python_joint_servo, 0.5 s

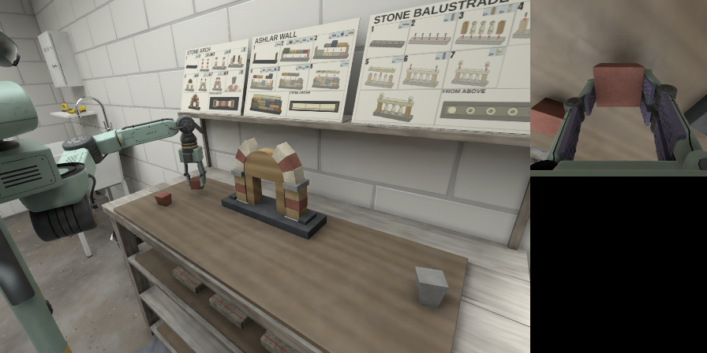R joints -70 100 83 97 -102 -96 118, 707 180 86, -1 -1 -100, 55 -83 1, 49. Torso joints 600. Base. Camera 125 -730 498, 70 61 -37, 64 -77 -7
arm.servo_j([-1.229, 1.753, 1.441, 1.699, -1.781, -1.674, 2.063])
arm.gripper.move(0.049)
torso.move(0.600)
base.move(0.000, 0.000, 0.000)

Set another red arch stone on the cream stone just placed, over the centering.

arm.servo_j([-1.091, 1.884, 1.345, 1.584, -1.994, -1.755, 1.729])
arm.gripper.move(0.043)
